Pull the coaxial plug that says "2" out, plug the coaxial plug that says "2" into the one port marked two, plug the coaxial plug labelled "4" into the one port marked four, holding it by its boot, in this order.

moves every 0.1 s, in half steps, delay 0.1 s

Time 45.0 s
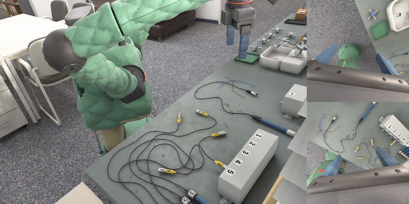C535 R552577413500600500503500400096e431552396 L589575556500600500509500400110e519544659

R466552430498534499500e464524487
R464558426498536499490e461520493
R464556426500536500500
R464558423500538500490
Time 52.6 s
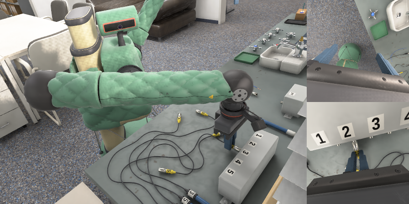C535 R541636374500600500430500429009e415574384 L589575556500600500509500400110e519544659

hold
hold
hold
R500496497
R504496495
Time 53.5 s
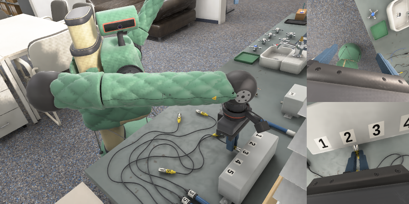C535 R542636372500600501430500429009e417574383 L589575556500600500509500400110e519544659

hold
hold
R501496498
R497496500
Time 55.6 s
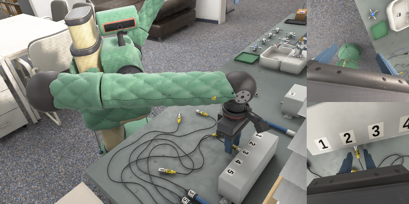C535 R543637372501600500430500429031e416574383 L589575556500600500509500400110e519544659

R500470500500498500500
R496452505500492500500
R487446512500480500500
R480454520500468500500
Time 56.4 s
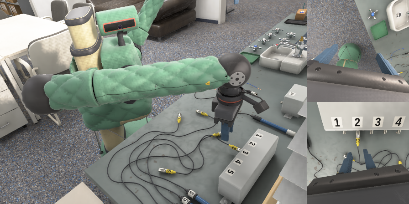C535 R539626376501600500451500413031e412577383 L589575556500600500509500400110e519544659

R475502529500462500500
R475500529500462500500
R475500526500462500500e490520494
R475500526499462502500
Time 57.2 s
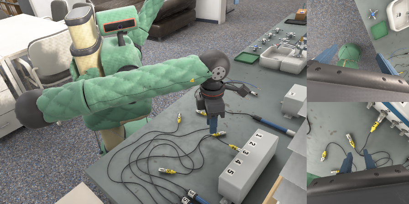C535 R530627386500600500501500400031e404587380 L589575556500600500509500400110e519544659

R473502527500462500500
R473502527500462500500
R476500527502462501500
R476500527502460501500
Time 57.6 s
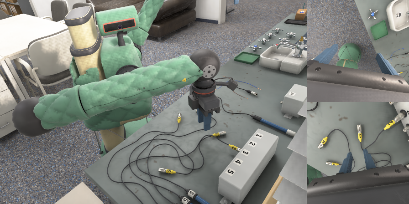C535 R525628391501600500527500404031e400593379 L589575556500600500509500400110e519544659

R476500527500460500500
R473500527500462500500
R473500527500462500500
R475502529500462500500
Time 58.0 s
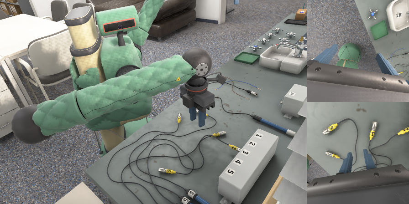C535 R520629397500600500553500415031e397598378 L589575556500600500509500400110e519544659

R476502527500462500500e493518496
R475500526500462500500e485498508
R475500526500462500500e481484515
R473500527500462500500e485500508
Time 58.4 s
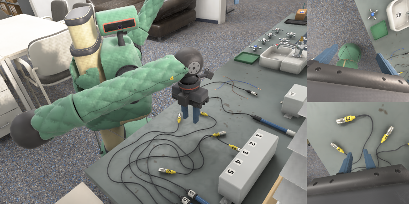C535 R515630402500600500576500435031e394601378 L589575556500600500509500400110e519544659

R475500529500460500500
R476502527500460500500
R475502526500462500500
R475500526500464500500e494518498
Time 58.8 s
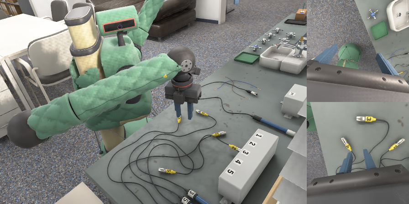C535 R510630408500600500591500459031e391604379 L589575556500600500509500400110e519544659

R479498524500468500500e486492509
R484498518500476500500e486476517
R491498511500486500500e492480512
Re500494503
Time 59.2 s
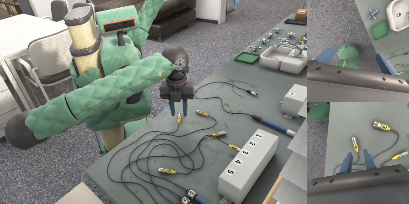C535 R506631412500600500598500481031e387604381 L589575556500600500509500400110e519544659

hold
hold
hold
R497512503
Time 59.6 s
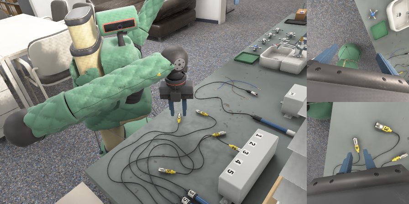C535 R506631412500600500599500483031e387603382 L589575556500600500509500400110e519545659

R497528503
R497534503
R497528503
R497522503
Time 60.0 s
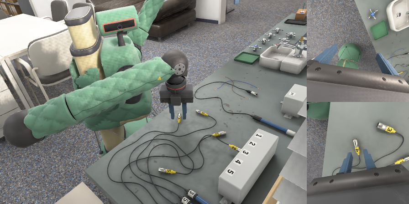C535 R506636413500600500598500483031e386604382 L589575556500600500509500400110e519545659

R499516502
R499508502
hold
hold
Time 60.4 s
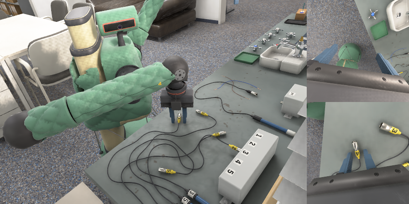C535 R506640413500600500598500483031e385605382 L589575556500600500509500400110e519545659

R497496500500500500468
hold
hold
hold
hold
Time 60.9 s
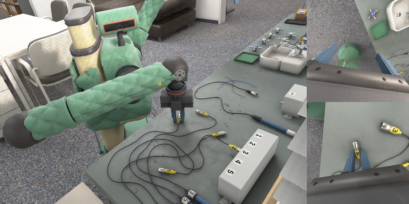C535 R506640413500600500598500483017e385605382 L589575556500600500509500400110e519545659

hold
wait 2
R499478502499504502500
R497458500499508502500
R500448494500520500500
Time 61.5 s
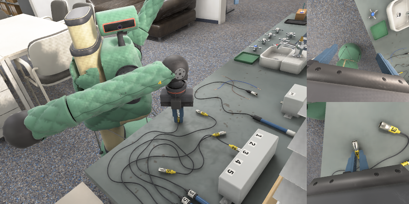C535 R506638413500600500598500481009e385605382 L589575556500600500509500400110e519545659

R502452486500532500500
R507466477500540500500
R509480471500542500500
R509492468498540499500
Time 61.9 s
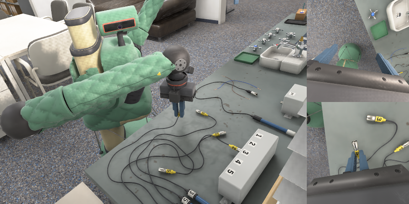C535 R507630409499600500591501459009e386598385 L589575556500600500509500400110e519545659

R509496468498538499500
R508496467498540499500
R508498467500540500500
R509498468500540500500
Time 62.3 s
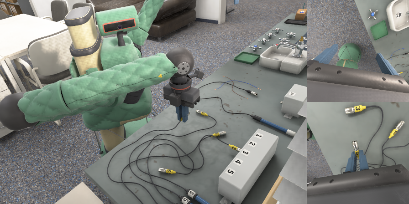C535 R509630403500600500578500438009e385592388 L589575556500600500509500400110e519545659

R511496467500540500500
R509496468499540502500e516480500
R511496467497540500500e519510482
R509498468498540499500e519512482
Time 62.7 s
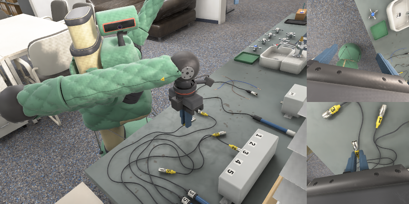C535 R511630395499600500554501416009e386586390 L589575556500600500509500400110e519544659

R509498465500540500500e515494495
R508496467500540500500
R509496471499538502500
R509494468497540500500e518486497
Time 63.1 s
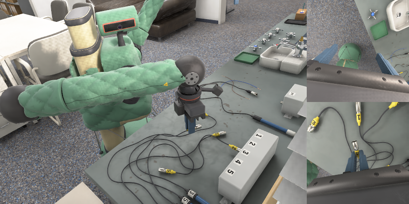C535 R514630388499600500529501404009e388586389 L589575556500600500509500400110e519545659

R509496465500540500500e518516479
R509498465500540500500e518516479
R509498468500540500500e521494492
R511496470497540500500
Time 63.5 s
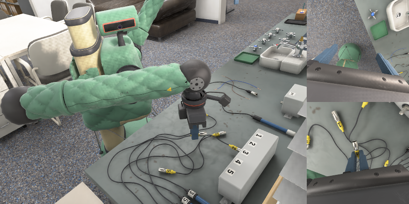C535 R516630381498600501500501400009e391586387 L589575556500600500509500400110e519544659

R509494468498540499500
R509496468500538500500
R508498467500540500500
R511498467500540500500
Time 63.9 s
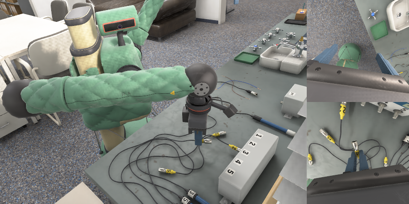C535 R518630374498600501472500404009e393581389 L589575556500600500509500400110e519544659

R509498468500540500500
R512504468500540500500e523514480
R514510469498540499500e522528472
R517522472498536499500e525518477
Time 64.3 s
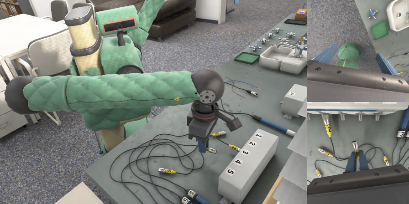C535 R521631367498600502446501416009e397579388 L589575557500600500509500400110e519544659

R516526479499530502500
R515522486500518500500
R513512488500510500500
R509502489
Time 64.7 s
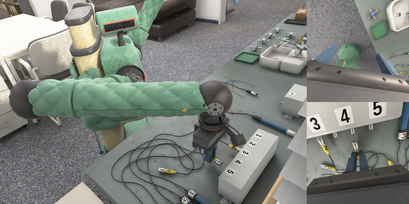C535 R524636362498600502431500427009e401580386 L589575556500600500509500400110e519544659

R507498492
R504496495498500499500
R504496495
hold
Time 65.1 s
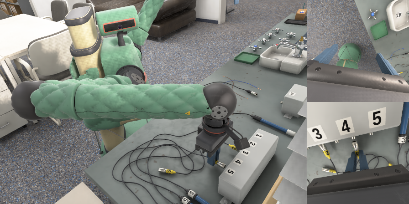C535 R526636361498600502431500428009e403581384 L589575556500600500509500400110e519544659

hold
hold
R500496500
R500496497
R501496496
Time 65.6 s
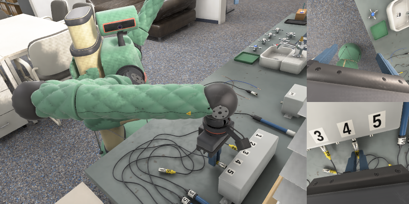C535 R527636360498600501431500428009e403581384 L589575556500600500509500400110e519544659

R501496498
R501496498
hold
R501496498
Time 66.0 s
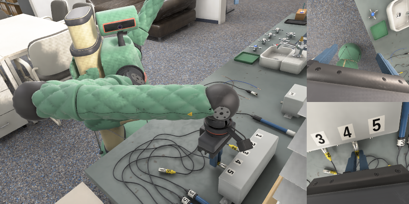C535 R527636359498600502431500428009e404581384 L589575556500600500509500400110e519544659

hold
hold
hold
hold
R501496498
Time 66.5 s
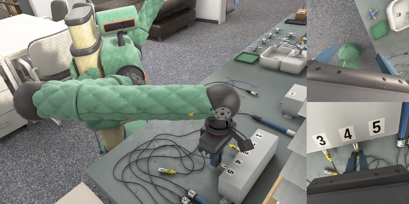C535 R528636359499600501431500428009e404581384 L589575556500600500509500400110e519544659

R505496494
R507496492
R507496492
R509498489
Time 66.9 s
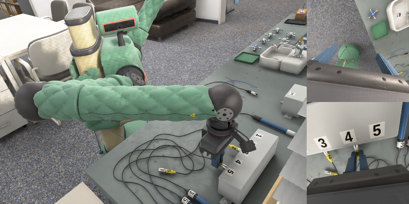C535 R528636358498600502431500428009e405581383 L589575556500600500509500400110e519544659

R509498489
R508498491
hold
R503496497
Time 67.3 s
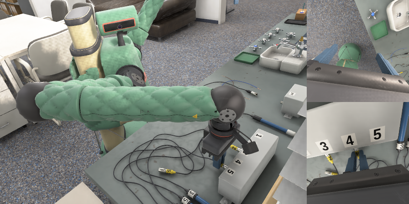C535 R529636357497600503431500428009e407581382 L589575556500600500509500400110e519544659

R497496500
R496496502
R495496503
hold
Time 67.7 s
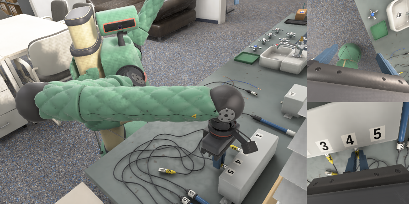C535 R529636357498600502431500428009e406581383 L589575556500600500509500400110e519545659

R496496505
hold
hold
R497496503500500500500
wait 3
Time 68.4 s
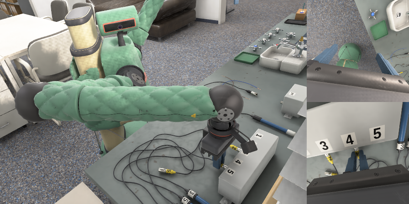C535 R529636357499600501431500428009e406581383 L589575556500600500509500400110e519544659

R496496502500500500524
R496496502502500501500
hold
R497496503
R497496503
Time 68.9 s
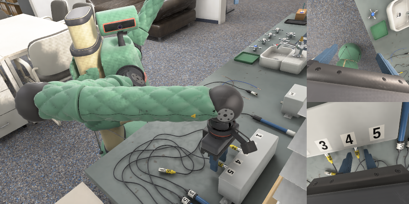C535 R529636358498600502431500428033e406581383 L589575556500600500509500400110e519544659

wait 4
R500496500
R500488500
R500468500
R495446503
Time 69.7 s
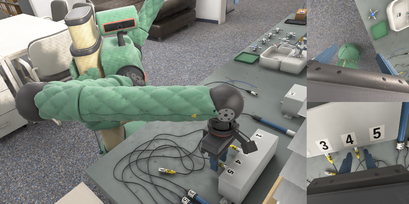C535 R529636357498600502431500428033e406581383 L589575556500600500509500400110e519544659

R487424512498500499500
R476412524
R465406533
R464416535
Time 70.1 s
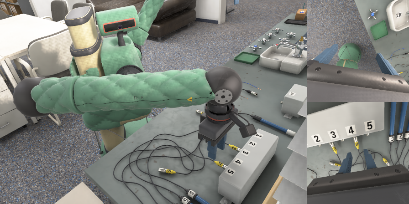C535 R527623360499600501431500428033e404578386 L589575556500600500509500400110e519544659

R471434527
R481460518
R492482509
hold
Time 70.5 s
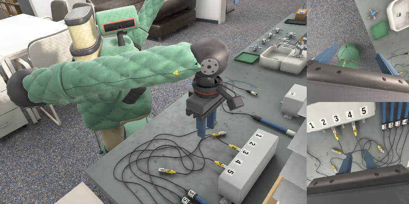C535 R521609365499600501431500428033e400574390 L589575556500600500509500400110e519544659

hold
R496496502
hold
hold
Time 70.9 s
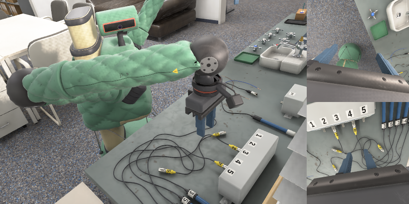C535 R521609365499600501431500428033e399574390 L589575556500600500509500400110e519544659

hold
R496498502
hold
hold
R499496502
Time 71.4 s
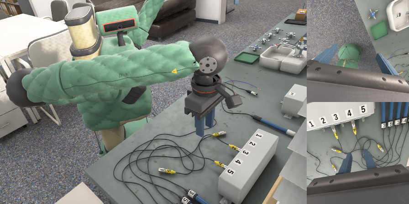C535 R521609365499600501431500428033e399574390 L589575556500600500509500400110e519544659

hold
hold
hold
hold
